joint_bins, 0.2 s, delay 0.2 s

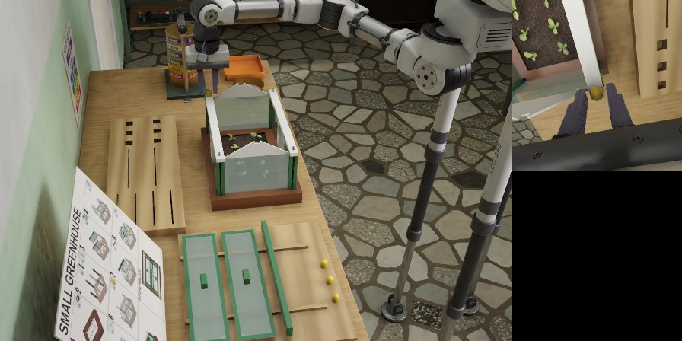R joints 64 95 -84 80 94 -97 -73, 781 -242 176, 1 0 -100, 100 -1 1, 26. Torso joints 638. Base. Camera 906 1211 1013, -14 -78 -61, -99 17 1

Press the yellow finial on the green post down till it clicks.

128 128 128 128 128 128 129 60 128 128 128 128
